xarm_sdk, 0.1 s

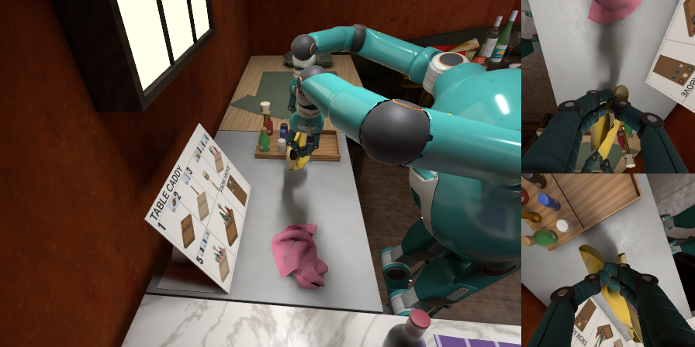R 470 -212 228, -1 0 -100, -90 44 2, 0, tips 0 -7 145, 12 2 147, -12 5 147. L 469 -21 228, 8 -25 -96, 100 8 6, 0, tips 0 7 146, 12 -1 146, -12 -3 148. Base. Camera 485 718 711, 11 -78 -61, -99 -11 -4
right.set_servo_cartesian([470.4, -212.1, 228.0, 179.1, -0.1, -115.9])
right.set_gripper_position(0)
right.move_thumb(0.0, -6.9, 145.0)
right.move_index(11.5, 2.3, 147.0)
right.move_middle(-11.5, 5.1, 146.5)
left.set_servo_cartesian([468.8, -21.3, 228.3, 176.7, 15.0, 93.9])
left.set_gripper_position(0)
left.move_thumb(0.0, 6.6, 146.0)
left.move_index(11.5, -1.3, 146.5)
left.move_middle(-11.5, -3.2, 147.6)
base.move(0.0, 0.0, 0.0)

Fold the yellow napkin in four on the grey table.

right.set_servo_cartesian([488.7, -220.9, 273.2, 179.1, -0.1, -108.7])
right.move_thumb(0.0, 8.0, 137.5)
right.move_index(11.5, -10.9, 140.2)
right.move_middle(-11.5, -6.7, 141.0)
left.set_servo_cartesian([486.3, -14.9, 273.8, 179.1, 13.5, 91.8])
left.move_thumb(0.0, -9.9, 137.8)
left.move_index(11.5, 10.7, 141.1)
left.move_middle(-11.5, 10.6, 141.3)
